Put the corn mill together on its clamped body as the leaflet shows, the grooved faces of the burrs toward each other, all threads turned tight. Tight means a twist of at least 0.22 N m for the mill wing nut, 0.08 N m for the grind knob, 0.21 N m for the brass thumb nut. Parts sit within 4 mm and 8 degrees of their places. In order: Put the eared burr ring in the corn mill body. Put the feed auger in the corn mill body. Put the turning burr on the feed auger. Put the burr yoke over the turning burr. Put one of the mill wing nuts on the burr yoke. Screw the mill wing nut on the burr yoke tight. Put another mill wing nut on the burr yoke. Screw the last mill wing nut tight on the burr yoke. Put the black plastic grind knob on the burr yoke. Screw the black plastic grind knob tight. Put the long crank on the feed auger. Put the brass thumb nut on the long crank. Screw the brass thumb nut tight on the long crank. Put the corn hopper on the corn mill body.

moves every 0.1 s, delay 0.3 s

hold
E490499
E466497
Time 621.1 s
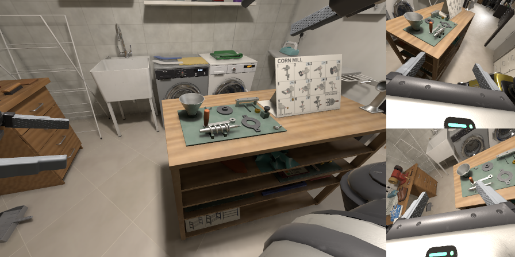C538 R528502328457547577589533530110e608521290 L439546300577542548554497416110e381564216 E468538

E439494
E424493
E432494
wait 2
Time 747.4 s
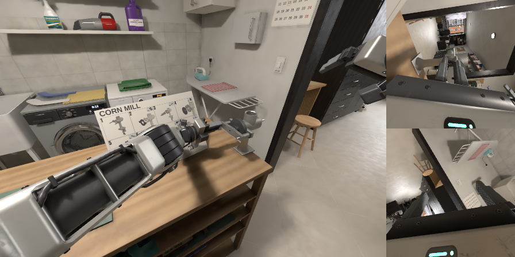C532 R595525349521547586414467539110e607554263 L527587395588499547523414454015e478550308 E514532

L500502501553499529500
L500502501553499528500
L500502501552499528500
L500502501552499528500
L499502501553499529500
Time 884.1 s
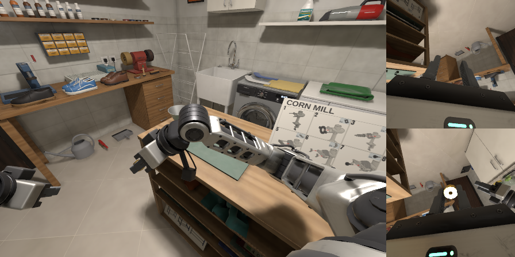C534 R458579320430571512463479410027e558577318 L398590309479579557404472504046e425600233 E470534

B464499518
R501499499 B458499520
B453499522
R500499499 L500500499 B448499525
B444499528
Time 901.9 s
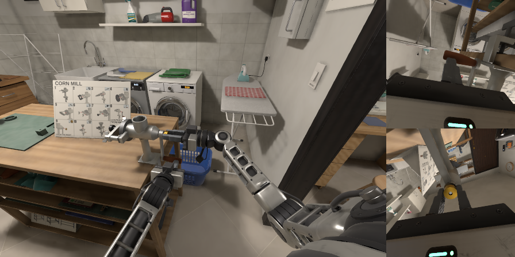C534 R468586366402500519482467407027e557600294 L478620361517534592402499519000e445599242 E470534

R500499501443500511500
R500499501443500511500
R500499501444500511500e510492507
R500500501444500511500
R500500501443500511500
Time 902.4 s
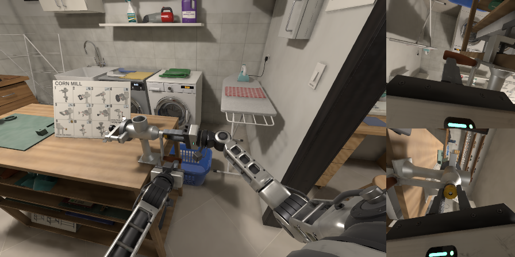C534 R468586366402500519496402483027e561597296 L478620361517534592402499519000e445599242 E470534

R500500501443500511500
R500500501443500511500
R500500500444500511500
R500500500444500511500e511489508
R500500500443500511500
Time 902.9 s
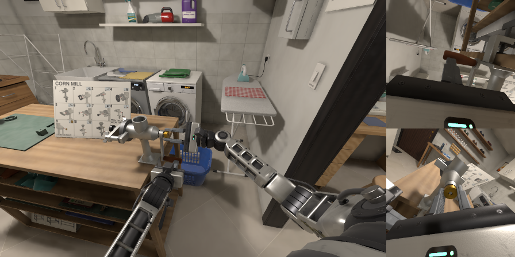C534 R468586367402501519514436576027e566593300 L478620361517534593402499519000e445599242 E470534

R500501500443500511500
R500501500444500511500
R500501500444500510500
R500501500443500510500
R500501500455500508500
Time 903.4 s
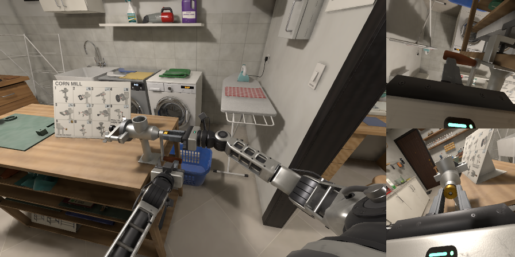C534 R468586367402500518517535592027e571587304 L478620361517534593402499519000e445599242 E470534

R500501500478500504500
R500501500494500501513
hold
hold
hold
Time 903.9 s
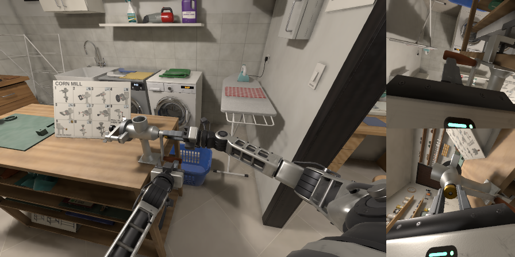C534 R468586366402500519511583554029e574583306 L478620361517534593402499519000e445599242 E470534

R500500500513500498500
R500500500535500493500
R500500500552500490500
R501499500557499489500e493511493
R501500499557500489500
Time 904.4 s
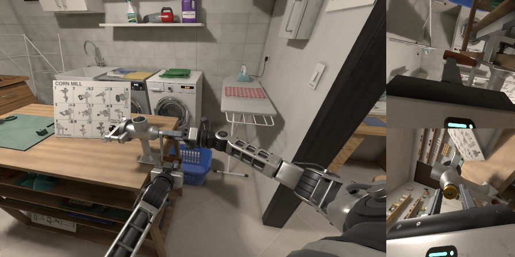C534 R468587366402501519514568572040e573585305 L478620361517534592402499519000e445599242 E470534

R501499500557500490500
R500499500557500489500
R500500500557500489500
R500500499558499489500e491508494
R500500500557499489500
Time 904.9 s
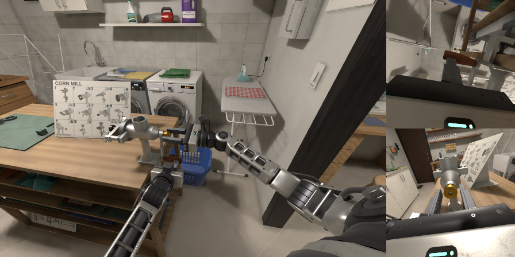C534 R469586367402501519518469593040e568591301 L478620361517534592402499519000e445599242 E470534

R500499501557500489500
R500500500557500489500
R500500500558500489500
R500500500558500490500
R500500500557499489500
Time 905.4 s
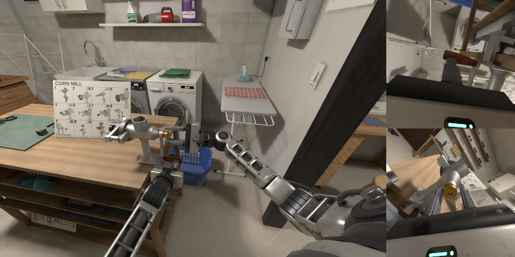C534 R469586366402501519503402518040e563596297 L478620361517534592402499519000e445599242 E470534

R500500500557499489500
R500500500557500489500
R499501500557500489500
R499500499558500489500e495502498
R500499500558500489500
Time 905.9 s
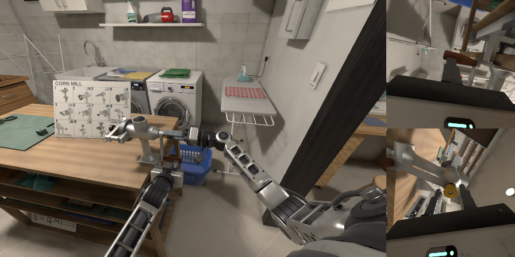C534 R469586366402500519486437424040e558599294 L478620361517534592402499519000e445599242 E470534

R500500500557500489500
R500500500557500489500
R500500500545500492500
R500500500523500496500
hold
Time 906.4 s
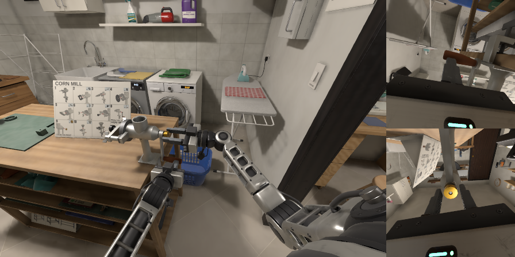C534 R468586366402500519483538409040e554601293 L478620361517534592402499519000e445599242 E470534

hold
R500500500499500500460
hold
hold
hold
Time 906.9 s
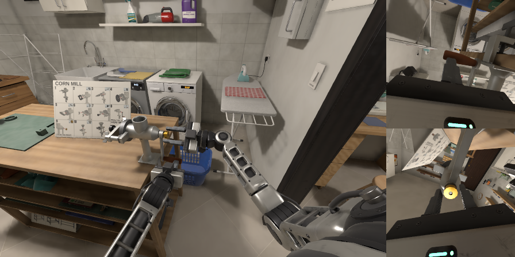C534 R468586366402500519485556418040e554601293 L478620361517534592402499519000e445599242 E470534

R500500500496500501500
R500500500477500505500
R500500500456500508500
R500500500445500510500
R500500500442500511500
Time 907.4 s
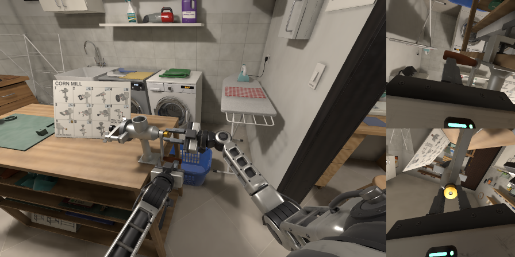C534 R469586366402500519483544412027e554601293 L478620361517534592402499519000e445599242 E470534

R500500500442500511500e509496504
R500500500442500511500
R500500500443500511500
R500500500443500511500
R500500500442500511500
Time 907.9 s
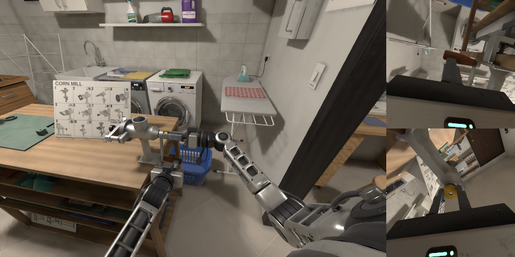C534 R468586366402500519484443419027e558599294 L478620361517534592402499519000e445599242 E470534

R500500500442500511500
R500500500442500511500e511493507
R500500500442500511500
R500500500442500511500
R500500500443500511500
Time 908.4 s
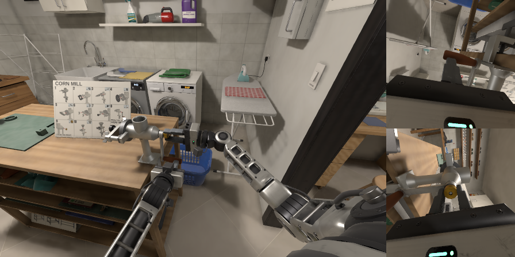C534 R468586366402500519502401510027e562597297 L478620361517534592402499519000e445599242 E470534

R500500500443500511500
R500500500442500511500e512488509
R500500500442500511500
R500500500442500511500
R500500500442500511500
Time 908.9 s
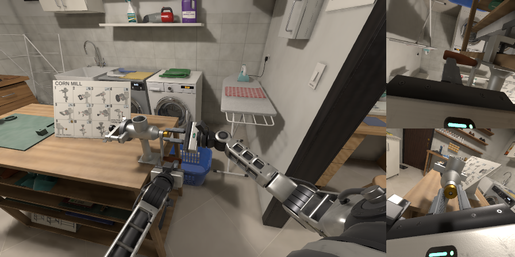C534 R468586366402501519517462591027e568592300 L478620361517534592402499519000e445599242 E470534

R500500500443500511500
R500500500443500511500
R500500500446500510500
R500500500466500507500
R501500500487500502513
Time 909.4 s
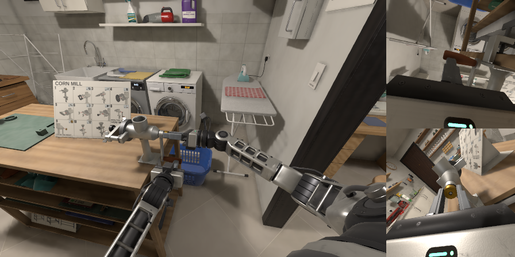C534 R468586366402501519515563576027e573586305 L478620361517534592402499519000e445599242 E470534

hold
hold
hold
R499500500504500500500
R499500500524500496500
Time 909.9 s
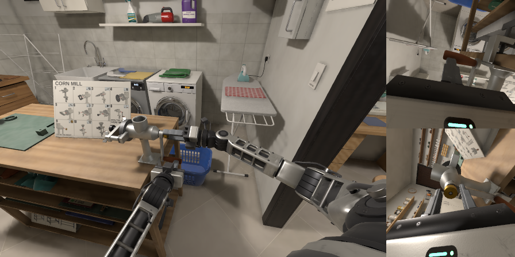C534 R468586366402501519511584553040e574583306 L478620361517534592402499519000e445599242 E470534

R500500500545500492500
R500500500555500490500e493511493
R500500499557500489500
R500500500558500489500
R500500500557500489500
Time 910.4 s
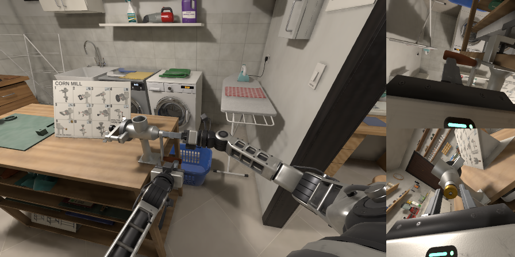C534 R468586366402500519517543588040e572587303 L478620361518534592402499519000e445599242 E470534

R500500500557500489500
R500500500557500489500
R500501500557499489500
R500500500557499489500
R500500500558500489500
